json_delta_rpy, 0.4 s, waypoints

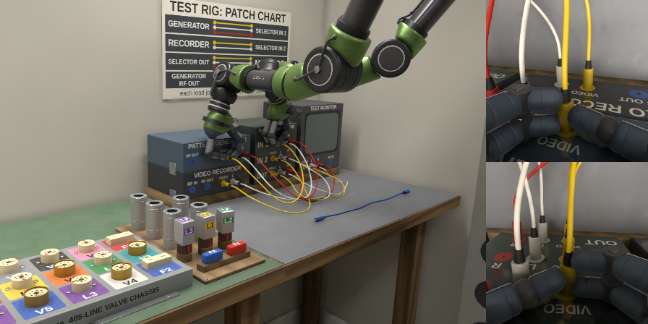R 569 -26 151, 4 -2 -100, -4 100 -2, 4, tips 0 -10 125, 12 11 129, -12 11 130. L 587 178 132, -2 -34 -94, 20 92 -34, 3, tips 0 9 126, 12 -12 130, -12 -11 130. Base. Camera -327 1110 413, 66 -72 -21, -73 -68 3

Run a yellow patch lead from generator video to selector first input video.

{"right": {"position": {"x": -3.8, "y": 0.2, "z": -1.1}, "rotation": {"roll": 0.1, "pitch": 0.2, "yaw": -0.1}, "grip": 0.00, "thumb": {"thumb_x": 0.0, "thumb_y": 7.0, "thumb_z": -4.3}, "index": {"index_x": 0.0, "index_y": -7.3, "index_z": -4.5}, "middle": {"middle_x": 0.0, "middle_y": -8.7, "middle_z": -4.7}}, "left": {"position": {"x": -3.6, "y": -0.6, "z": -2.4}, "rotation": {"roll": 0.0, "pitch": 0.2, "yaw": 0.0}, "grip": 0.00, "thumb": {"thumb_x": 0.0, "thumb_y": -7.0, "thumb_z": -4.2}, "index": {"index_x": 0.0, "index_y": 7.9, "index_z": -5.1}, "middle": {"middle_x": 0.0, "middle_y": 8.9, "middle_z": -5.1}}, "base": {"forward": 1.0, "left": -0.1, "turn_left": 0.0}}
